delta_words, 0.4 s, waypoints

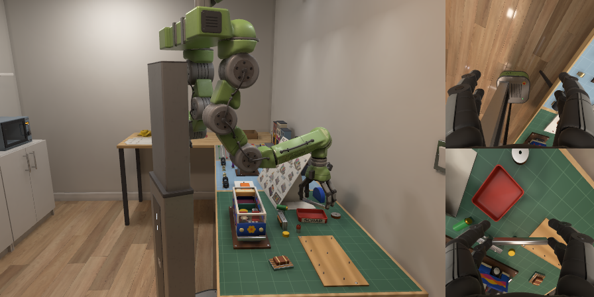R 379 485 1110, 2 100 0, 64 -1 -77, 98, tips 19 -57 146, 18 57 147, -18 58 147, -18 -58 146. L -261 402 1693, 0 100 0, 91 0 42, 126, tips 18 74 147, 18 -74 147, -18 -74 147, -18 74 147. Base. Camera 1407, 0 24 97, 100 0 0

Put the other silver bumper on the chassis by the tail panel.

R left 90 up 20 away 80 tipaway 1 ccw 18 tipleft 1 open 1t500500500i500500500m500494501r500506501 L near 1 B500500500
